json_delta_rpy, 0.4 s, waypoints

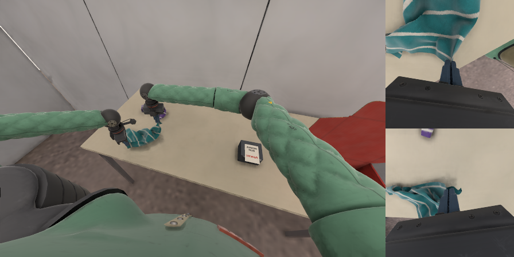R 615 413 133, 1 0 -100, 30 -95 0, 1. L 433 529 82, 0 0 -100, -73 -68 0, 2. Base. Head 17 49. Camera 135 33 716, 63 19 -76, 30 -96 0

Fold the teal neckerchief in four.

{"right": {"position": {"x": 25.3, "y": -34.5, "z": 35.9}, "rotation": {"roll": -0.1, "pitch": 0.3, "yaw": -1.8}, "grip": 0.02}, "left": {"position": {"x": 9.7, "y": -40.3, "z": 63.6}, "rotation": {"roll": -0.1, "pitch": 0.0, "yaw": 7.2}, "grip": 0.03}, "head": {"pan": -0.1, "tilt": 0.0}}
